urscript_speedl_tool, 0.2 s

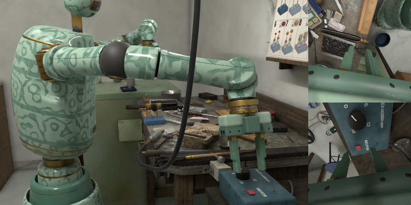R 211 300 651, 6 95 -30, 99 -2 14, 48. L -29 180 1456, -1 100 1, -99 -1 -15, 26. Base. Camera 376, -1 22 98, 100 2 0

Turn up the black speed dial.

speedl(in_tool([0.134, 0.020, -0.035, 0.22, 0.58, 1.20]), a=5) # right
rq_move(143) # right
speedl(in_tool([0.000, 0.000, 0.000, 0.00, 0.00, 0.00]), a=5) # left
rq_move(193) # left
set_base([0.000, 0.000, 0.00])
